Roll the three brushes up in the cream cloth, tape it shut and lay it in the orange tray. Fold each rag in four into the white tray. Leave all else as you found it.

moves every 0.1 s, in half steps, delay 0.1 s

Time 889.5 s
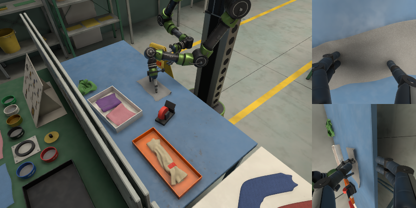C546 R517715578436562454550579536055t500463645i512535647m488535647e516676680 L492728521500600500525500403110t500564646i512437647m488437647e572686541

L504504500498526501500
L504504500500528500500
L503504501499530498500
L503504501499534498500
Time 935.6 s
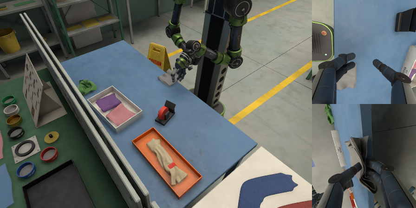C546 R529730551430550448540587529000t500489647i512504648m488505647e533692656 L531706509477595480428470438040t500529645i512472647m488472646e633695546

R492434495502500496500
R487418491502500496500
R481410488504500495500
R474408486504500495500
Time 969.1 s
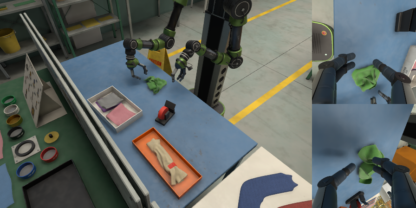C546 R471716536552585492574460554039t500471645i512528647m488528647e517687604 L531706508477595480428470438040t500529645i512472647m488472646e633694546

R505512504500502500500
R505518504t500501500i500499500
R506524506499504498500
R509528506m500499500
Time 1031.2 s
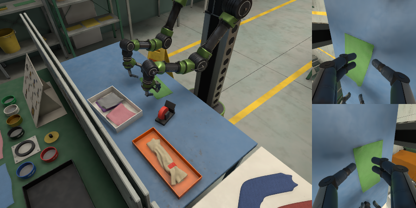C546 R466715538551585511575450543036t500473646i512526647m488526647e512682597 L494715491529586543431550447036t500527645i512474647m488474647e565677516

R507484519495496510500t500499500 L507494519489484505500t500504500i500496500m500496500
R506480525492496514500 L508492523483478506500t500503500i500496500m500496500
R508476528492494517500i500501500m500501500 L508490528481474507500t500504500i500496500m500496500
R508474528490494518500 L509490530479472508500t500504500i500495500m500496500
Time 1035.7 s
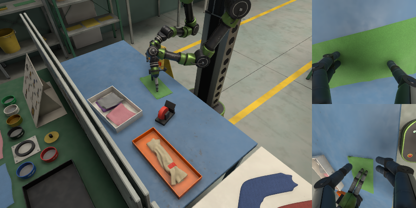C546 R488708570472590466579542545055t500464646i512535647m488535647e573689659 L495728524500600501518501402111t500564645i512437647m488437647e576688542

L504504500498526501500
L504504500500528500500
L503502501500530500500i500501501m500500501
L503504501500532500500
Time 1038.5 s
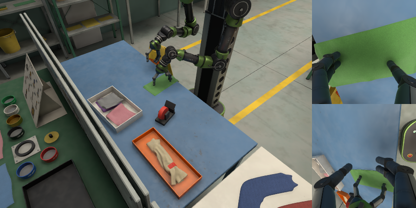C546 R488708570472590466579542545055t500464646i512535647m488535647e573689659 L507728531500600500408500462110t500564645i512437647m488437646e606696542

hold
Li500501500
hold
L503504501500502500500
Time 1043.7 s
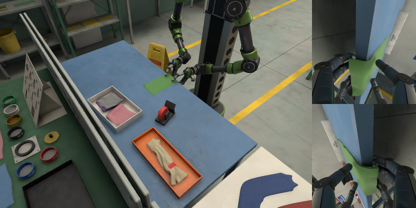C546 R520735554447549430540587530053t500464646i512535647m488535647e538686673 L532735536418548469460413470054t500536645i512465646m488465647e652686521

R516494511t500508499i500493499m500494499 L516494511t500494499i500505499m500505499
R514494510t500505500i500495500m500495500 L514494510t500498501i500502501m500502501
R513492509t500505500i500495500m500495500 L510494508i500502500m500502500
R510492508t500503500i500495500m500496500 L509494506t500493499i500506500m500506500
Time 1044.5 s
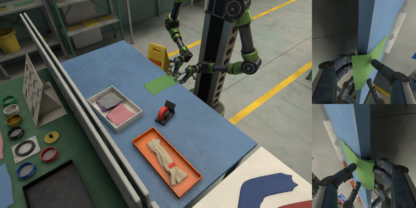C546 R523733557447549430540587530033t500475645i512525647m488525646e532684674 L536733539418548469460413470034t500525645i512474646m488474646e651685515

Rt500504500i500495500m500495500 L504496502t500496500i500504500m500504500
R504494502t500504500i500495500m500496500 L504494502t500495500i500504500m500504500
R504496502t500504500i500495500m500496500 L502494503i500504500m500504500
R505494504t500504500i500495500m500496500 L502494503t500496500i500504500m500504500
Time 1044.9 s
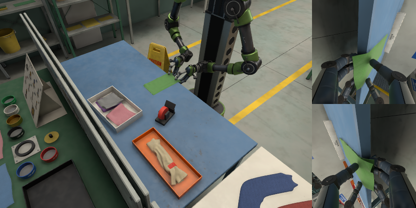C546 R524732557447549430540587530024t500479645i512520647m488521646e531684674 L536732539418548469460413470027t500521645i512478646m488478646e651684514

Rt500504500i500495500m500496500 L504496502t500496500i500508500m500508500
R504494502t500504500i500495500m500496500 L504496502t500496500i500504500m500504500
R504496502t500504500i500495500m500495500 L504496502t500496500i500504500m500504500
R504496502t500504500i500495500 L504494502t500496500i500504500m500505500
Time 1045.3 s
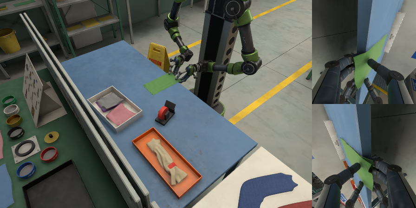C546 R524731557448549430540587530014t500484645i512514647m488516646e530684674 L537731540418548469460413470014t500516645i512485646m488484646e651684513

R504496502t500504500i500495500m500495500 Lt500496500i500504500
Rt500504500i500495500m500495500 Lt500496500i500504500m500505500
Rt500504500i500495500m500495500 L501498502t500496500i500505500m500505500
Rt500504500i500495500m500495500 Lt500496500m500505500
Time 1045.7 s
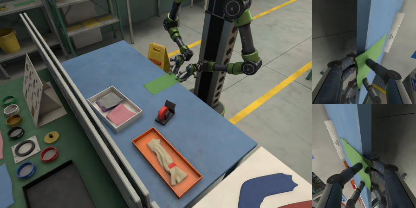C546 R525731558447549430540587530005t500488645i512509647m488512646e529684674 L537731540418548469460413470007t500512645i512488646m488488646e650684513

Rt500505500i500494500m500495500 Lt500496500i500505500m500505500
Rt500506500i500493500m500494500 Lt500495500i500505500m500505500
R501498502t500501499i500494499m500493499 Lt500494500i500505500m500506500
Ri500494498m500492499 Lt500498499i500506499m500507499
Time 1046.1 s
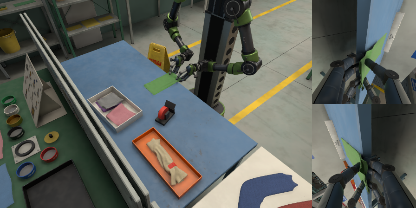C546 R525731558447548430540587530001t500489647i512506649m488509648e529684674 L537731540418548469460413470001t500510646i512492647m488492647e650684512

Rt500509496i500492496m500494497 Li500508499m500508499
R500500500t500513495i500491495m500493496 Lt500492497i500506498m500507497
Rt500514495i500490496m500493496 Lt500484494i500510496m500510495
Rt500514495i500490495 Lt500478490i500513493m500514492
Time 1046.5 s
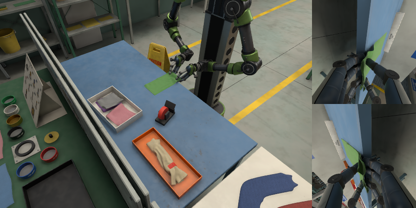C546 R525730558447549430540587530000t500488647i512504648m488506648e529684674 L537731540418548469460413470000t500512647i512494648m488495648e650684512

Rt500515494i500489495m500491496 Lt500477488i500515491m500517491
Rt500516494i500488495m500490496 Li500516492
Rt500516493i500487494m500489495
Rt500517493m500488495 Lt500478489
Rt500518492i500486493m500488494
Rt500519492i500485493m500487494
Rt500519491i500484492
Rt500520490m500486493
Rt500521490i500483492m500485493
Rt500522489i500483491
Ri500482491m500484492
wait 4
R500498500 L500496500502500499500
R499492498503500498500 L499490498504498495500
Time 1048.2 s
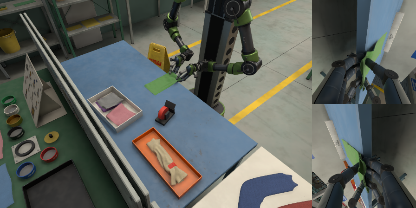C546 R525730558447548430540587530000t500489647i512505648m488507648e529684674 L537731540418548469460413470000t500510647i512492648m488494648e650684512

R496484498506500494500 L496482498506498491500
R492474495508502490500t500519492i500485493m500487494 L494474494508498490500
R489466490510502486500t500514494i500488495m500490496 L491468494510498486500
R485462488511502484500t500510496i500490496m500494497 L488464489513498483500t500479490i500516493m500516493
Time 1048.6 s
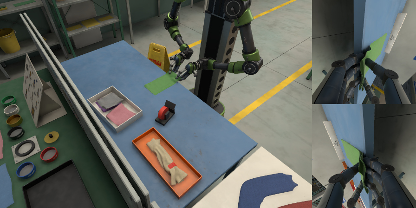C546 R525728558449553432544584533000t500490647i512506649m488507647e529683675 L537728540421553470457416467000t500509647i512491648m488494648e652683513

R481464486514502481500t500511496m500493497 L483464487516498480500t500481491i500515493m500514493
R480466484515500479500i500489495 L480466484518500479500t500483492i500513494m500512494
R477468482517500478500t500512495m500491496 L478468483517500478500t500487495i500510496m500509496
R476468480516500476500 L477468482517500478500
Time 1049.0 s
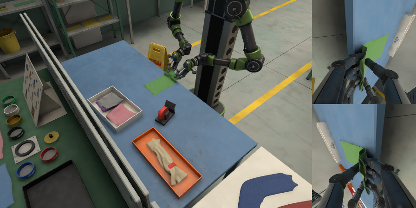C546 R521722555455564438553575539000t500489647i512505649m488508648e536682679 L534722538428565474447426459000t500509647i512492648m488494648e657683518

R473470479516502476500m500490496 L473468479518498477500
R472470478516502476500t500512495 L472470478519498478500
R471472476516500476500 L471472476519498478500
R470472474516500476500 L471474476519500478500
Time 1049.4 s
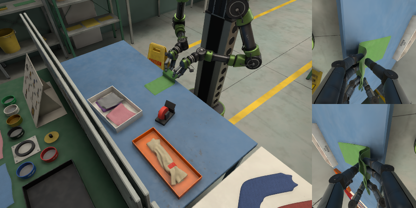C546 R517718551465576445564562546000t500490647i512505649m488508648e548684677 L530718534438577481439438451000t500509647i512491648m488493648e659684529

R470476474518500477500 L471476476518500477500
R470478474518500477500 L469478477518500477500
R470484474518500477500 L469482477518500477500
R471486476517500475500 L469484477518500477500
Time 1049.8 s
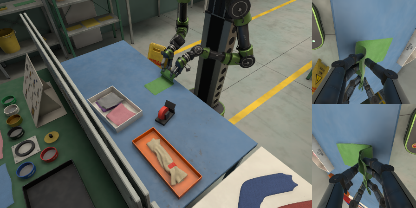C546 R512714547476585454571548551000t500490647i512505649m488508648e555689667 L525714530449586490432453444000t500509647i512491648m488493648e651689540

R471488476517500475500 L472488478518500477500
R471488476517500475500 L472490478518500477500
R471490476516500476500 L472490478518500477500
R471490476516500476500 L471490476518500477500
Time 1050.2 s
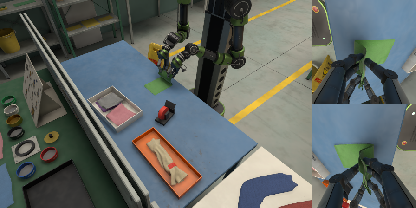C546 R507712543489592463577531555000t500490647i512505649m488508648e556694652 L520712526461592500426469440000t500509647i512491649m488493648e638694544

R469492477517500475500 L472492478518500477500
R469492477517500475500 L472494478518500477500
R469494477518500477500 L471496476518500477500
R471498476518500477500 L471498476518500477500
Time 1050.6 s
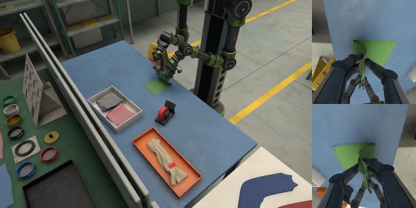C546 R502711539503596472581514557000t500490647i512505649m488509648e551696636 L515711522474596511423487437000t500508647i512491649m488493648e622696544

R470500474518500477500 L471500476518498477500
R470502474517500475500 L471502476518498477500
R468504475516502476500 L470504474517498478500
R468506475516502476500 L468506475517500478500
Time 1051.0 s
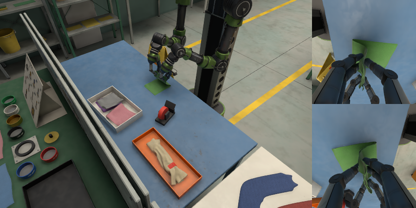C546 R497712535517597483581496558000t500490646i512505649m488509648e543696622 L510712518488597522423505436000t500508647i512491649m488493648e606696540

R468510475516500476500 L468508475518500477500
R468510475516500476500 L468510475518500477500
R467514474517500478500 L470514474518498477500
R467516474517502478500 L470516474518498479500
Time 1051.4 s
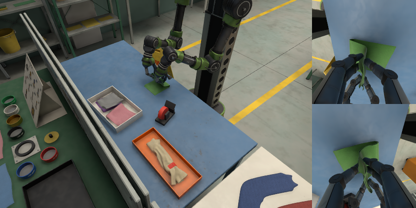C546 R491714530531595492580479556000t500490646i512505649m488509648e535693611 L505714514501595532425522438000t500508647i512491649m488493648e593693535

R467520474517502478500 L468520473518498479500
R468524475515502479500 L468522473516498480500
R466526476513502480500 L470526474514498481500
R468528475512502481500 L471530476514498481500
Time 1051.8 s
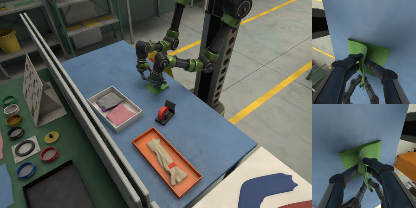C546 R487717526542591500577465553000t500490646i512505649m488509648e526689601 L500717510511590541429536440000t500508647i512491649m488493648e582689529

R472528478511502484500t500513494i500488494m500488495 L473530479512498485500
R477526482509500487500t500515493i500486493m500487494 L477526482511498488500
R483520487506500491500t500513494i500488494m500488495 L484520486507498493500
R490514492504500495500t500511495i500489495m500489495 L489512490504500495500
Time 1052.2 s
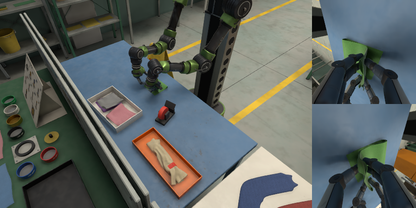C546 R481722522551586506573453550000t500490646i512505648m488509648e519684594 L495722506519585549434548442000t500508647i512491649m488493648e573685524

R495506496
hold
L501500502
hold
hold
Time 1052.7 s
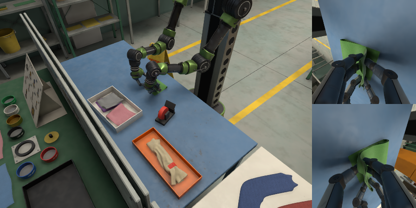C546 R480724521553584507572450549000t500490646i512505648m488509648e517682592 L494724505521584550435550443000t500508647i512491649m488493648e571683523

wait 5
Rm500490496 Lt500489495
Rt500508497i500493497m500493497 Lt500492496i500507496m500507496
Rt500503499i500499498m500497498 L503496501t500497498i500504497m500503498
R501496502t500495499i500509498m500505498 Lt500507499i500495498m500494499
Rt500500499i500504498m500500498 L500494500t500502499i500500498m500499498
R500494500t500491499i500512498m500509498 L500494500t500511499i500491499m500490499
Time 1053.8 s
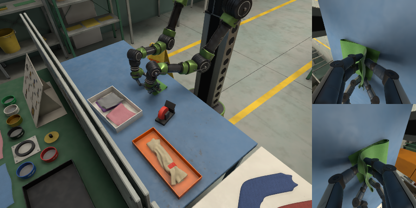C546 R480724521553584507572451549001t500490646i512507648m488509647e517682592 L494723505521584550435550443001t500509646i512491647m488492648e571683523

R500494500t500496500i500505500m500504500 L500494500t500503500i500497500m500496500
R499492498t500491500i500510500m500510500 L499494498t500509500i500491500m500490500
R499492498t500496501i500504501m500505501 L496492498t500503500i500496500m500496500
R495490496t500492500i500508500m500508500 L494492494t500508500i500492500m500491500
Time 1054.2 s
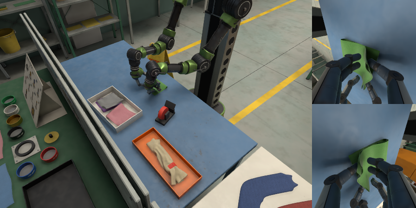C546 R480723521553584507572451549018t500482645i512517646m488517646e517682592 L494723505521584550435550443017t500518646i512484646m488484647e571683522

R491490494t500496500i500504500m500504500 L491490494t500503500i500496500m500496500
R484488489t500493500i500507500m500507500 L485488488t500507500i500493500m500493500
R479486485 L480484484
R477480482 L477480482m500496500
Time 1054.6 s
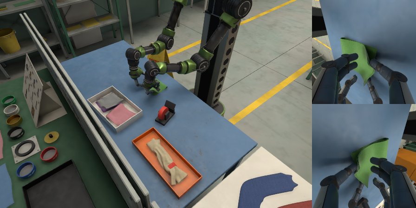C546 R478721519553584507572450549031t500475646i512524646m488524646e515681590 L491721503521584550435550443030t500524646i512477646m488477647e569682521

R476474480 L477474482
R478464483 L479464482
R483460487 L483460485
R490468492 L489468490
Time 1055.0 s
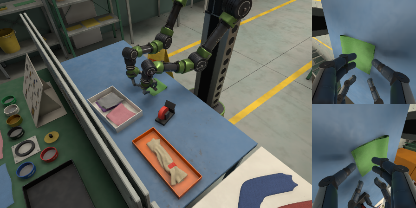C546 R473717516553584507572450549036t500473646i512526647m488526647e512677586 L487717500521584550435550443036t500527645i512474646m488474647e564678519

hold
hold
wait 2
R502496506t500499500 L504498502498498501500
R500492512498500504500t500497500i500503500m500503500 L505496504496494500500
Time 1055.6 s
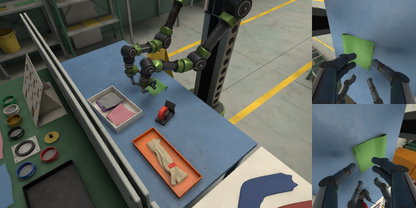C546 R472714515553584507572451549036t500473646i512526647m488526647e510675585 L486714499521584550435550443036t500527645i512474646m488474647e562676517

R498486523495500508500 L510494508492488503500
R497482533496500512500t500497500i500504500m500504500 L513492509488484503500t500501500i500499500
R495476544494500516500t500496500i500504500m500504500 L517490513483480503500
R495472548493500519500 L519490514482476505500
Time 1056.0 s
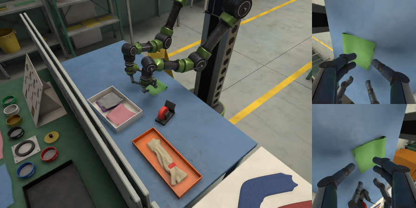C546 R472712518550586506574454550042t500470646i512529647m488529647e512677588 L487713499517586548438547438036t500527645i512474646m488474647e565679519

R493470552492500521500t500495500i500505500m500505500 L518490517480474506500
R493472552492500521500m500503500 L517490515480472506500m500499500
R494474554492500521500t500494500i500506500m500506500 L517492515479472504500
R497476552494500520500t500497500i500503500m500504500 L517492515479472504500
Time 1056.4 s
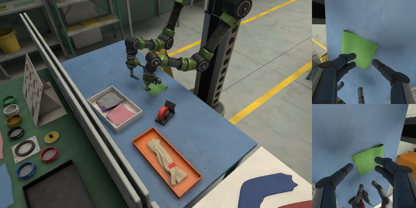C546 R470708526539592501579466551051t500465646i512533647m488533647e516683594 L490712501508591540447538424037t500528646i512474646m488474647e570683524

R500478552494500520500t500495500i500505500m500506500 L516496518479472501500
R502482551494502520500m500504500 L516498521481472500500t500501500i500499500
R503486550494502520500t500495500i500506500m500505500 L514500522483470496500
R503488550494504520500i500504500 L512502523483468496500
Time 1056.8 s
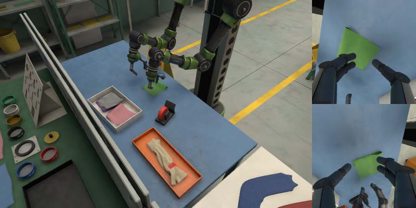C546 R469704534529596498582477552059t500461646i512537647m488538647e521687601 L492711504502595530458528414037t500528646i512474646m488473647e574686529

R505490549494504520500t500495500i500505500m500505500 L511504521485468495500
R506492551494504520500 L511506521485468495500m500499500
R508494550493504519500t500495500i500505500m500505500 L512506523485470495500
R509494548493504519500 L511506524485468495500
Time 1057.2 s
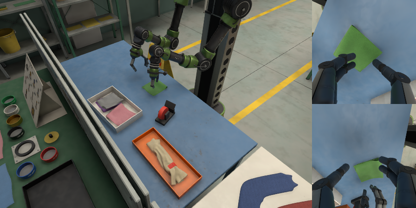C546 R469703542517598493585489551069t500456646i512542647m488543647e527691609 L494712507499598521476520405039t500529646i512473646m488473647e576687533

R509494548494506520500t500495500i500505500m500505500 L509506522485470495500
R509494548494506520500i500504500m500504500 L509506522485470495500i500499500
R508496547494506520500t500495500i500505500m500505500 L510508520488472496500
R507496545494504520500t500496500i500504500m500504500 L507512519489474498500
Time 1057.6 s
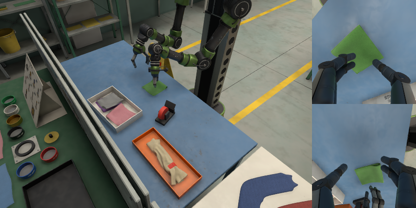C546 R470702551504599488587503549080t500451646i512548647m488548647e535694617 L495713511499599511497511401039t500529646i512473646m488472647e576688536

R510498541495504518500t500495500i500505500m500505500 L505516516491476496500
R511498540495504518500t500496500i500505500m500504500 L506518513492478498500
R510500539495504518500t500494500i500506500m500506500 L504520510493480497500
R512502537493504519500 L504522510494482499500
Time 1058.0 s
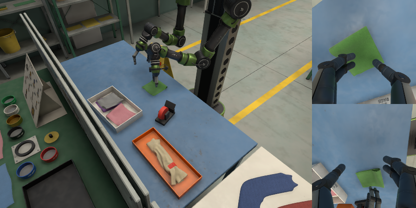C546 R471701558494599485588513546089t500447646i512552647m488552647e543696625 L496715514499600505510506401039t500529646i512472646m488472647e576688538

R511502536493504519500t500494500i500505500m500506500 L502524511496482498500
R512500535493504519500i500505500m500505500 L501524509496484500500
R511500533495504518500t500495500i500505500m500505500 L503522508497486499500
R509500530495504515500i500504500m500504500 L502520506497488499500
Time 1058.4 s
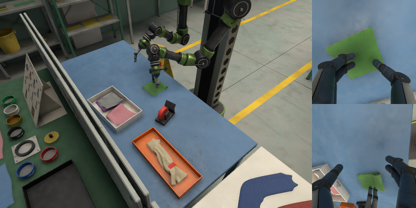C546 R472702564483597481587524543101t500440646i512558647m488558647e552696634 L496719515500600502521502402039t500529646i512472646m488472647e575688539

R508500523498504511500 L503514505497490499500
R505500516498502508500 L502508503498492501500
L501504502
L501502502500498500500
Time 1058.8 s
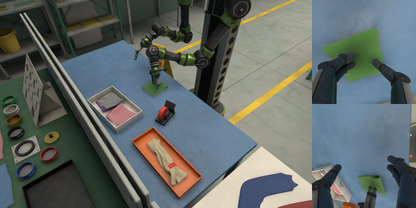C546 R473702569474594479585532541109t500437646i512562647m488563647e558695640 L496723516500600500528500404039t500529646i512472646m488472647e575688539

hold
R503498501
hold
hold
hold
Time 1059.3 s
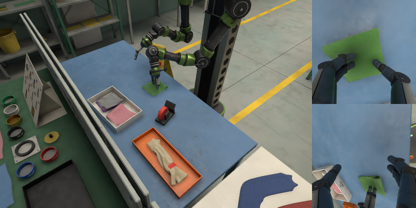C546 R473702570473594479585534541109t500436646i512562647m488563647e559695641 L496723516500600500529500404039t500529646i512472646m488472647e575687540

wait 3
R504498500 L502504499
L502512499
L503518501
L503522501
L503520501
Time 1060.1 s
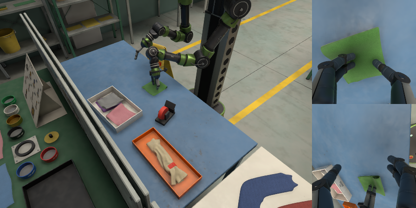C546 R473702570473594479585534541109t500436646i512562647m488563647e559695641 L496725516500600500529500404039t500529646i512472646m488472647e575688540

L503514501
L502508499
L502506499
L502506499500504500500m500499500
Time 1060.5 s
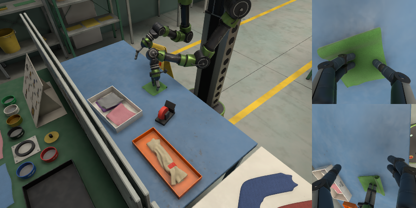C546 R473702570473594479585534541109t500436646i512562647m488563647e559695641 L496727516500600500529500404039t500529646i512472646m488473646e576688540

L502504499500508500500t500501500
L503504501500514500500
L503502501500520500500
L504504500500524500500
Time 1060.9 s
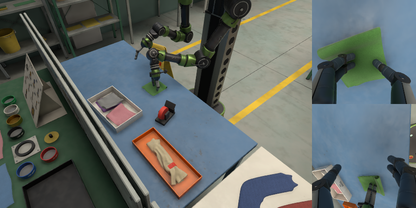C546 R473702570473594479585534541109t500436646i512562647m488563647e559695641 L496728516500600501526501403040t500529645i512472646m488473646e576688540

L504504500500526500500i500500501
L504504500500528500500
L506504501500530500500m500498501
L507504503500530500500
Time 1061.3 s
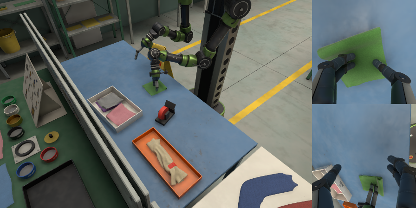C546 R473702570473594479585534541109t500436646i512562647m488563647e559695641 L496728516500600501514501401040t500529645i512472646m488473646e578689540

L509504504498532501500
L511504507498534501500
L516504511499536498500
L520506513499536498500
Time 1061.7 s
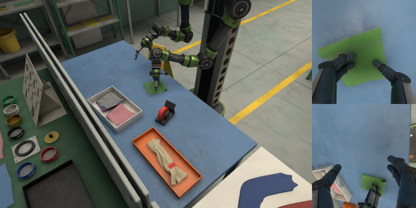C546 R473702570473594479585534541109t500436646i512562647m488563647e559695641 L497727517500600501496501400040t500529645i512472647m488472647e582691540

L524504516500538500500
L527504516500538500500
L529506520500540500500
L532506520500540500500
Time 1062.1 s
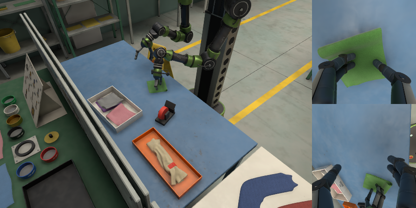C546 R473702570473594479585534541109t500436646i512562647m488563647e559695641 L500727519500600501472501404040t500529645i512473647m488472647e588693541

L533504522500540500500
L536504522500540500500
L535506525498540501500m500497501
L537506524498538501500i500498501
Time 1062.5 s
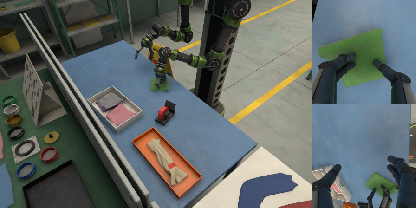C546 R473702570473594479585534541109t500436646i512562647m488563647e559695641 L504727523500600501451501413040t500529645i512473647m488473647e596695542

L537504524500538500500
L537506524500538500500
L536506522500538500500i500497500
L536506522500536500500
